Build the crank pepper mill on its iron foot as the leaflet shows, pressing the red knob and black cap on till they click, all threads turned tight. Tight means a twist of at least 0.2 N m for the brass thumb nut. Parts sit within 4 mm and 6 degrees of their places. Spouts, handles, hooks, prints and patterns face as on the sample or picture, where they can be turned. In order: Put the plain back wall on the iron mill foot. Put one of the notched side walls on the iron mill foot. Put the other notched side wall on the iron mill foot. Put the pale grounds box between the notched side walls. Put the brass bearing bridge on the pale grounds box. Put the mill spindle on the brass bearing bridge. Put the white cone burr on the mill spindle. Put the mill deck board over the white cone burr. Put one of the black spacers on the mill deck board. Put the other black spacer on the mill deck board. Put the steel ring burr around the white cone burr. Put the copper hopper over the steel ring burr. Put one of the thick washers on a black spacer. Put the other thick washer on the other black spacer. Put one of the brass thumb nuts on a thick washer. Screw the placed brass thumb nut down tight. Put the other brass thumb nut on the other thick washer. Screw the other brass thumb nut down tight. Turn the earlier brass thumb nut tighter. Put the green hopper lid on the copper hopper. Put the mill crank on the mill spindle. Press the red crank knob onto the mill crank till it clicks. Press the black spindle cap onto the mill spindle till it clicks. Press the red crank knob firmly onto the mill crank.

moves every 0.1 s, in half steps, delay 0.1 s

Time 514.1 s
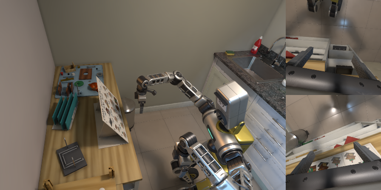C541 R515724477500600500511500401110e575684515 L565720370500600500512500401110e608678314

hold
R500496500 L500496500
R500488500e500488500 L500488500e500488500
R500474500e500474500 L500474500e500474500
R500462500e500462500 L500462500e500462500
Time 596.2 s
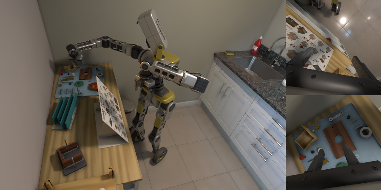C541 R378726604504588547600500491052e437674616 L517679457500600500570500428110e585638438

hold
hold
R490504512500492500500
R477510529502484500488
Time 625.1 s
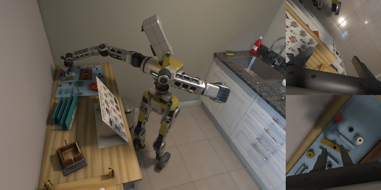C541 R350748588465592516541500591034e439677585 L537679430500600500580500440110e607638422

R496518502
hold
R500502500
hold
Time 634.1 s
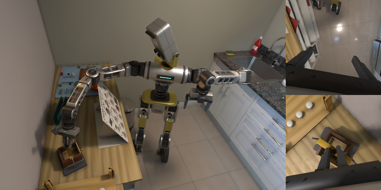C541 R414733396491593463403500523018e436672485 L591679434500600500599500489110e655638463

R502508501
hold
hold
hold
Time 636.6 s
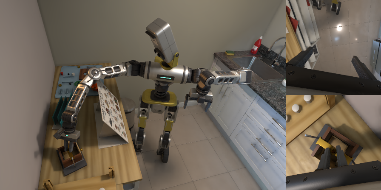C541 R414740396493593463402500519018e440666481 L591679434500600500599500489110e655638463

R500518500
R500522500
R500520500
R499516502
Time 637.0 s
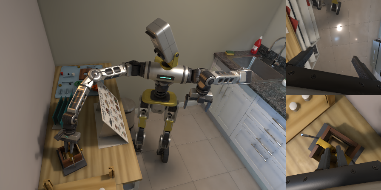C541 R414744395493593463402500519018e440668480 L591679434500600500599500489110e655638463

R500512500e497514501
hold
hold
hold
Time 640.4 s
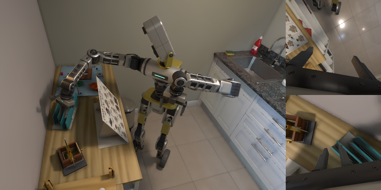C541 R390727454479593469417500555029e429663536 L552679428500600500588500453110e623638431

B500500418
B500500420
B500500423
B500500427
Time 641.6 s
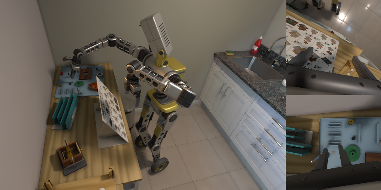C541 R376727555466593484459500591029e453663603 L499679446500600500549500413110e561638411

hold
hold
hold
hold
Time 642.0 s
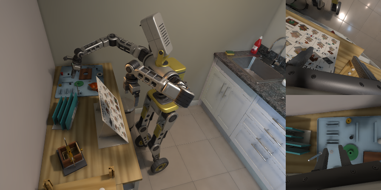C541 R376727556466593484459500591029e454663604 L499679447500600500549500413110e560638411

R506496490501492497500
R513492481503482496497
R520490473503472496500
R524488467504466494500
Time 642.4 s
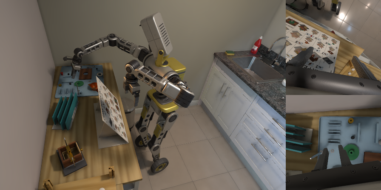C541 R377727554468593483454500589026e453663604 L499679447500600500549500413110e560638411

R526486466504466494500
R525486464504466494500
R525488464506464493500
R526490466506464493497
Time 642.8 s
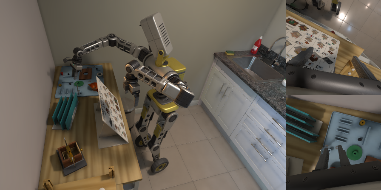C541 R383724547476595479433500574026e453662602 L499679447500600500549500413110e560638411

R523498469505470496500
R519506475505476497500
R511512486504484498500
R502512495
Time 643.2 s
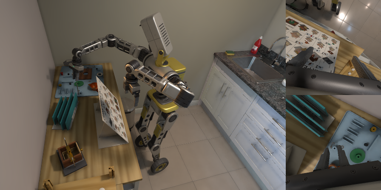C541 R387723540485596479418500557023e451662598 L499679447500600500548500413110e560638411

R500508500
hold
hold
hold
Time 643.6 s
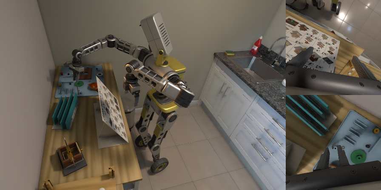C541 R388725540486597478416500555023e451663597 L499679447500600500548500413110e560638411

R501514497
R502528495
R502542495499498498500
R501550497
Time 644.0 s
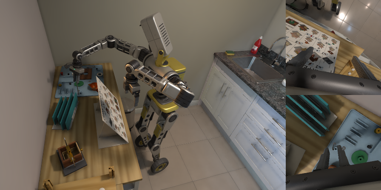C541 R388729539486597478416500555023e450664597 L499679447500600500548500413110e560638411

R500548500500500500500
R500542500
R500530500
R500518500
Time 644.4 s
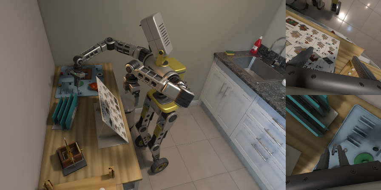C541 R388738539486597478416500554023e450668596 L499679447500600500548500413110e560638411

R500508500e497496495
hold
hold
R501500502500500500477
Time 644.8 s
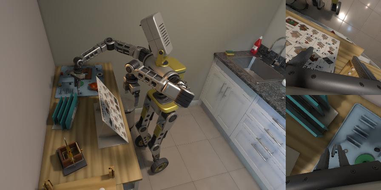C541 R388740539486597478416500554023e449668595 L499679447500600500548500413110e560638411

hold
R500500500
hold
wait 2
R500486500
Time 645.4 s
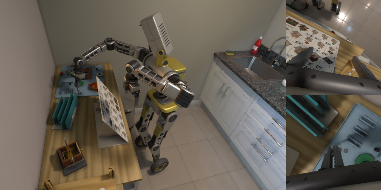C541 R388740539486597478416500554007e449668595 L499679447500600500548500413110e560638411

R500472500
R500458500
R500448500
R500428500
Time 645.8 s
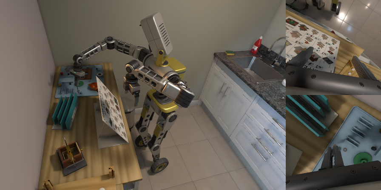C541 R388734539486597478416500554007e450666596 L499679447500600500549500413110e560638411

R500410500
R500410500
R500422500
R500444500
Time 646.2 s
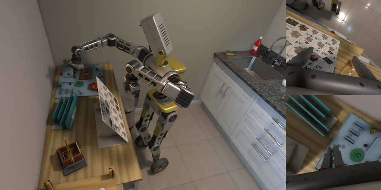C541 R388716539486597478416500554007e451660597 L499679447500600500549500413110e560638411

R500466500
R500486500
hold
hold
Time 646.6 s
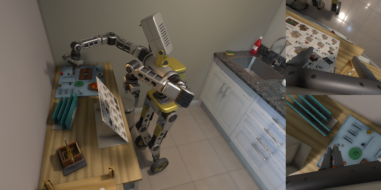C541 R388709539486597478416500554007e452657597 L499679447500600500548500413110e560638411

B500500501
B500500505
B500500514
B500500525
R501498497 B500500535
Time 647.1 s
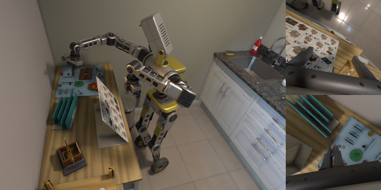C541 R388710534487597478415500552007e451657595 L501679445500600500551500414110e562638411

R500498496 L501500497 B500500544
L502500499 B500500553
L502500499 B500500561
L502500499 B500500567
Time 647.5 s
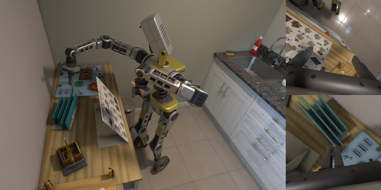C541 R389709510490597476408500540007e443657580 L513679438500600500562500422110e577638412

R500500498 B500500572
B500500577
B500500580
R502498500 B500500581
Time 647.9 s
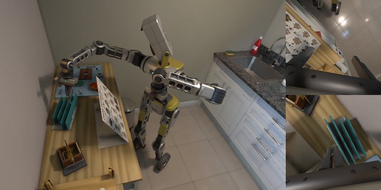C541 R397710474495597475402500519007e435657555 L534679431500600500578500437110e601638419

L502500500 B500500581
B500500581
R500500500 B500500578
B500500574
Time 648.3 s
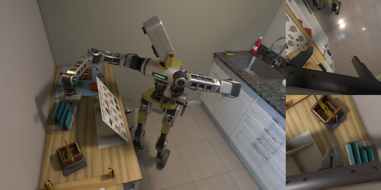C541 R415709437502597474400500495007e432657525 L559679428500600500591500458110e627638433

B500500569
B500500563
R499500502 B500500555
L498500499 B500500547
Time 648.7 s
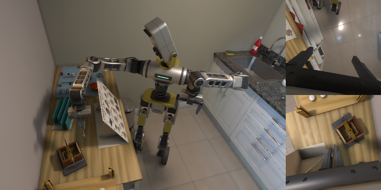C541 R436710410507597475403500475007e436657499 L579679430500600500597500477110e645638449

B500500538
R497498501 B500500529
L497500501 B500500518
R497500501 B500500508
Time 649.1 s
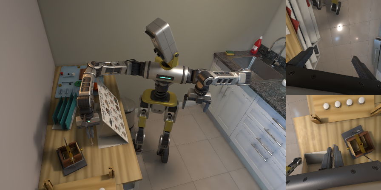C541 R449709398509597476406500465007e440657485 L589679433500600500599500487110e654638460

R496500503
hold
hold
hold
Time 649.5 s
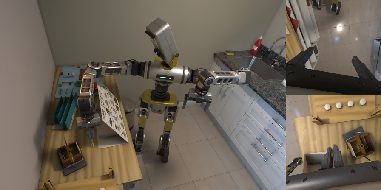C541 R449709398509597476407500464007e440657483 L589679433500600500599500488110e654638461

R489502499500512500500
R479504497500524500500
R470504497500532500500
R465506497500536500500
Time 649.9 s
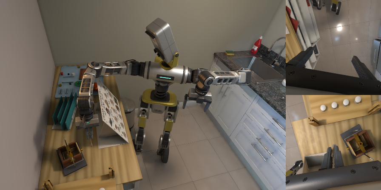C541 R447710398507597475403500475007e440657484 L589679433500600500599500488110e654638461

R462506498500538500500
R464506499500538500500
R465506497500538500500
R465506497499538502500
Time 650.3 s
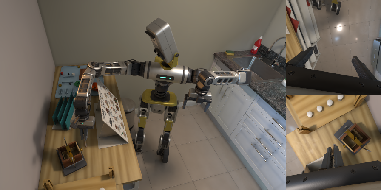C541 R439711397500597474400501503007e440658484 L589679433500600500599500488110e654638461

R464506499499538502500
R464506499500538500500
R465506497500538500500
R465506497500538500500
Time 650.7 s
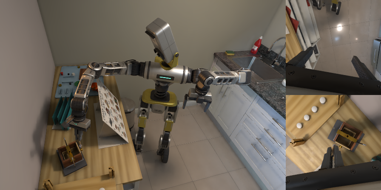C541 R431713397492597475405500531007e441658483 L589679433500600500599500488110e654638461

R466506500500538500500
R466506500502540501500
R466506500502538501500
R467506498500538500500
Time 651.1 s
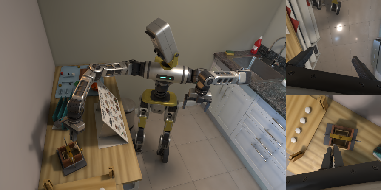C541 R424714396485597479418500557007e443658480 L589679433500600500599500488110e654638461

R464506499499538502500
R466506500499538502500
R469512499500534500500
R473520499500530500500
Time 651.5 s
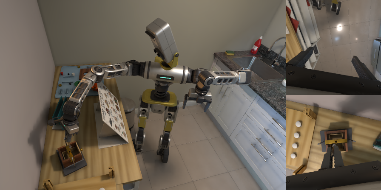C541 R417715396480597483437500577007e445660476 L589679433500600500599500488110e654638461

R484522500500518500500
R495516502
R500508500
hold
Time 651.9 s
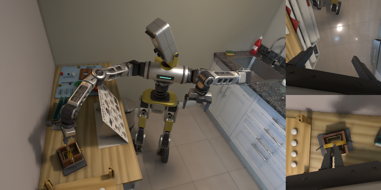C541 R414719396478597486445500584007e447663473 L589679433500600500599500488110e654638461

hold
hold
R502506501
R502512501
R500514500
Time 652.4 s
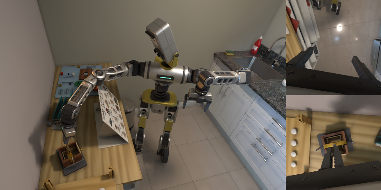C541 R414720396478597486445500584007e447663473 L589679433500600500599500488110e654638461

R500512500
R500510500
R500510500
R500508500
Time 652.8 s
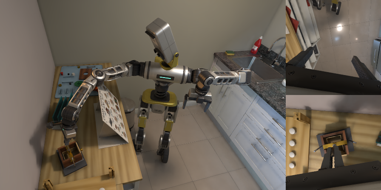C541 R414723396478597486445500584007e447664473 L589679433500600500599500488110e654638461

R500506500
R500504500
hold
hold
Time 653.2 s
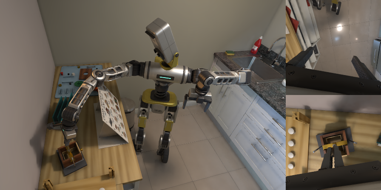C541 R414724396478597486445500584007e447665473 L589679433500600500599500488110e654638461

hold
R500506500
R500510500
R500512500
R500512500
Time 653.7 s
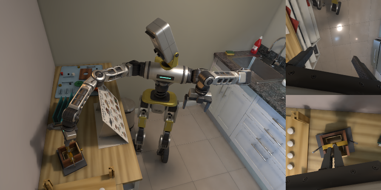C541 R414726396478597486445500584007e447665473 L589679433500600500599500488110e654638461

R500510500
R500506500
hold
R502502501
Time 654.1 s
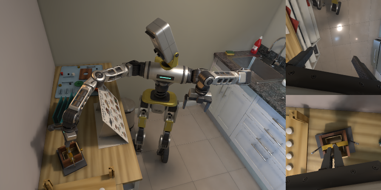C541 R414727396478597486445500584007e447666473 L589679433500600500599500488110e654638461

hold
hold
R500502500500500500511
hold
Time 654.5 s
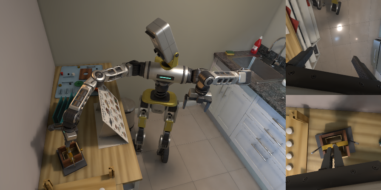C541 R414727396478596486445500584007e447666473 L589679433500600500599500488110e654638461

hold
hold
R500496500
R500480500e503486499
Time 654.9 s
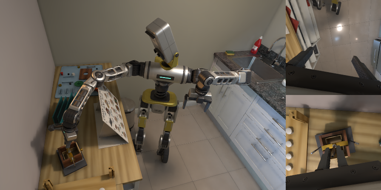C541 R414728396478596486445500584018e447666473 L589679433500600500599500488110e654638461

R500460500e504476500
R499434502
R498422508
R487442527
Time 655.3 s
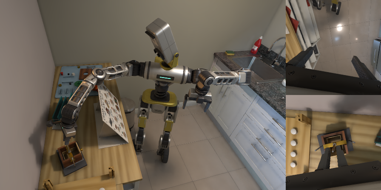C541 R414717396478596485445500584018e447662473 L589679433500600500599500488110e654638461

R478476549501500498500
R466508570e445502572
R462526582
R460534585
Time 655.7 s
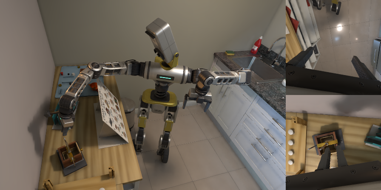C541 R409714408479597486445500584018e440658483 L589679433500600500599500488110e654638461

R462536586
R462534586e462536586
R460534585
R459534585
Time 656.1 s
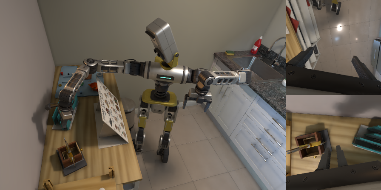C541 R401721427479597485445500584018e430664502 L589679433500600500599500488110e654638461

R463532580
R472524564
R482516542
R491508520
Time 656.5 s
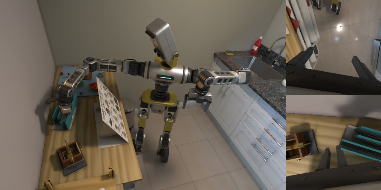C541 R394727442479597485445501584018e426670518 L589679433500600500599500488110e654638461

hold
hold
B500500499
B500500493
B500500482
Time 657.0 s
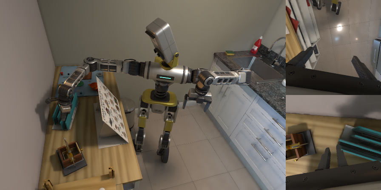C541 R393728444479597486445500584018e426672520 L589679433500600500599500487110e654638461

B500500469
R496502503 L497500501 B500500456
B500500445
B500500437
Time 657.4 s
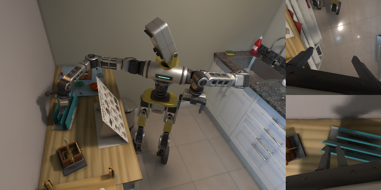C541 R385728461477597488454500589018e426672531 L579679430500600500597500477110e648638453

R499500502 L498500499 B500500430
B500500425
B500500423
B500500423
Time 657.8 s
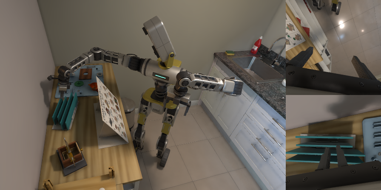C541 R374728499475597493474500597018e429672558 L557679428500600500590500457110e631638437

B500500425
B500500430
B500500438
B500500447
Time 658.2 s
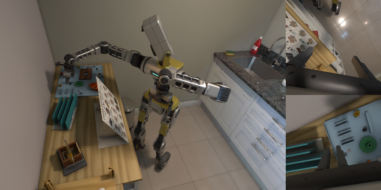C541 R372728540474597498495500600018e439672586 L536679430500600500579500439110e608638423

B500500457
R500500498 L502500500 B500500469
B500500482
R501500496
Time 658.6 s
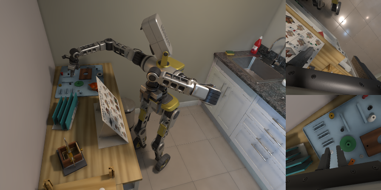C541 R375728561474597501507501600018e447672601 L524679434500600500571500430110e594638417

R501498496 L502500498
hold
hold
hold
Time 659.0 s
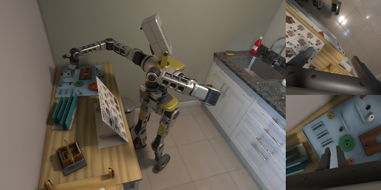C541 R375728561474597502507500600018e448672602 L524679433500600500571500430110e593638416

R496504511500504502500
R492510524500512502500
R485520545501522504500
R477526560501528508512
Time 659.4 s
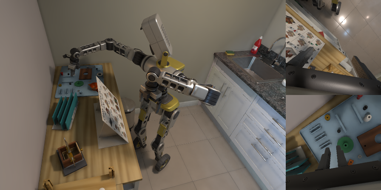C541 R374729564473596503513500599018e448672602 L524679434500600500571500430110e593638416

R473530571503532508500
R473530573503534508521
R473530575504536510500
R474532577504536510500
